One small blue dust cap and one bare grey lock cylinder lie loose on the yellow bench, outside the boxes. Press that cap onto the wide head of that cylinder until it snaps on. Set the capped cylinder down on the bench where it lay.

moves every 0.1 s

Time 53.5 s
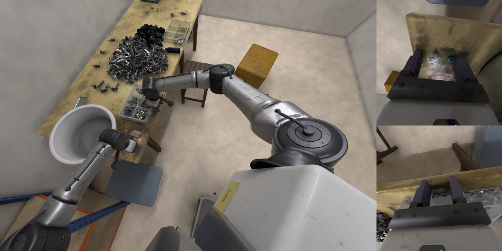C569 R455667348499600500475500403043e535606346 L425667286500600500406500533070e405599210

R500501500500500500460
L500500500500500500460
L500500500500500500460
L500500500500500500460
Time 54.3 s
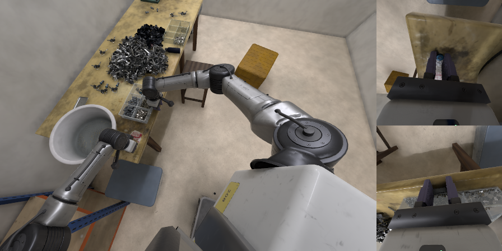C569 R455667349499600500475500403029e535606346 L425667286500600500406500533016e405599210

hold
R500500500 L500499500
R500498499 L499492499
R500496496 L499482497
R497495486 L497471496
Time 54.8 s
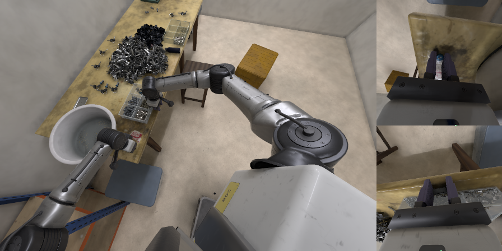C569 R455667348499600500475500403029e535606346 L425664285500600500406500533015e404597209

R494496474 L496463495
R490498462 L496459494
R489499455 L496459493
R488500452e482506490 L496459493e491476493
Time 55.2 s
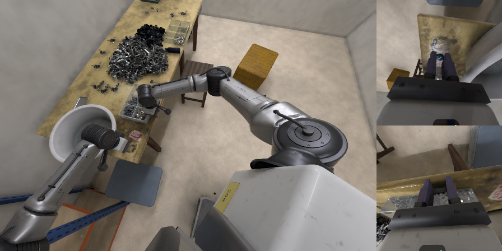C569 R451665333499600500475500403029e532608344 L423647283500600501406500533015e400589205

R488500453e480505489 L495459493e492475493
R487500453 L495459493
R486500454500499500500 L496460493
R485501463500492499500 L496459493
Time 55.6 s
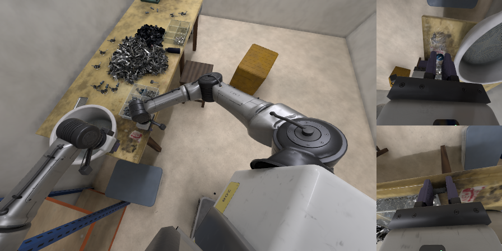C569 R446666314499600501475500403029e523611339 L421630280500600501406500533015e397579202

R485502475500485500500 L496460494
R486502486500481500500 L495459494
R490503493500480500500 L496460494
R494503497499480500500 L496466495e498480496
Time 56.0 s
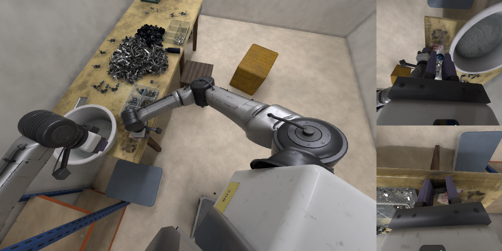C569 R440667306500600501500501400029e516611335 L419613277500600501406500533015e396571199

R497503499500482500500 L497474496e498482496
R499502501500489500500 L499486498e499489498
R500501500500496500500 L500496499e500498499
hold
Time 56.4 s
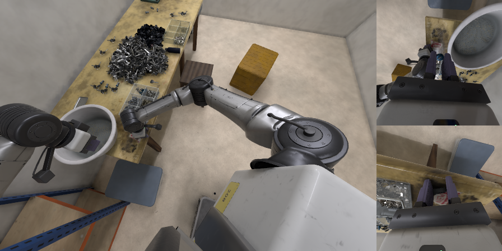C569 R439667306500600500518500402029e515610335 L418605276500600500406500533015e395566198

R500500500
R500500500500500500513
hold
R500500500
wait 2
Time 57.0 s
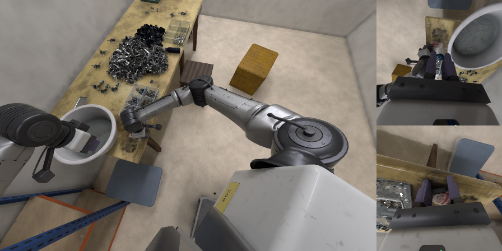C569 R439667306500600500518500402039e515610335 L418605276500600500406500533015e395566198

hold
R499500500
R495499499
R490497498500504500500
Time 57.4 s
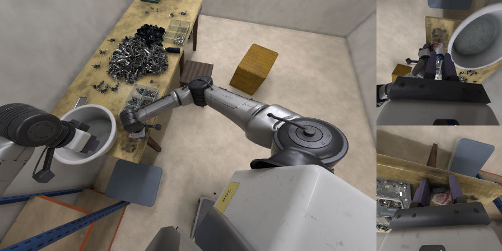C569 R438667306500600500518500402042e514610334 L419605276500600500406500533015e395566198

R492498499500522500500
R496499499500541500500e500506495
R501501500500551500500e503509495
R501500500500553500500
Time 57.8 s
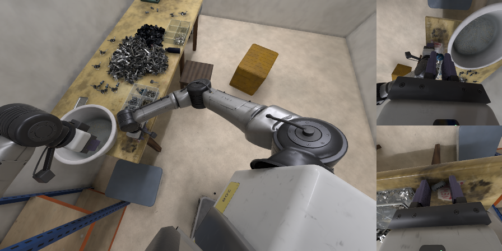C569 R436667305500600500468500405042e513613332 L418606276500600500406500533015e395566198

R500500500500554500500
R500500500500554500500
R500501500500553500500e503512493
R500501499500549500500
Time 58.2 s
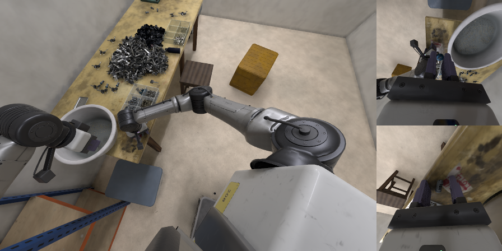C569 R436667305500600500410500456042e515618329 L418606276500600500406500533015e395566198

R501500494500532500500
R502501488
R502502490
R501502496
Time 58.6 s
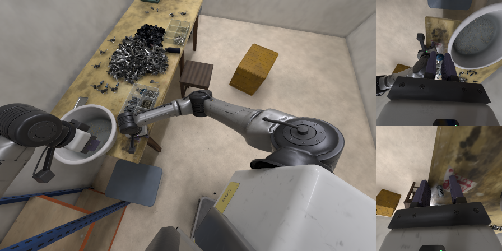C569 R437667302500600500402500482042e515621326 L418606276500600500406500533015e395566198

R500501500
R500501501500500500500
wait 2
R500500500500500500460
R500500500500500500460
R500500500500500500460
